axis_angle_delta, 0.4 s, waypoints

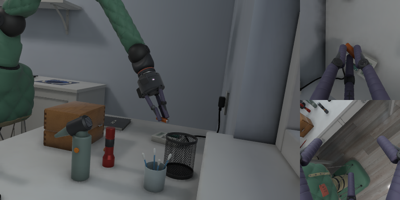R 468 -68 303, 21 77 -60, 97 -25 3, 102. L 79 844 104, 31 51 -80, 54 -79 -30, 17. Camera 868 993 289, -96 -24 -17, -26 96 9

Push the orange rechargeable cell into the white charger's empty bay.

right position: 0.0 -0.1 0.0; rotation: 0.78 -0.52 0.35 0.1; gripper: 10.2
left position: -4.2 -0.6 -1.6; rotation: -0.02 0.02 1.00 16.2; gripper: 0.0
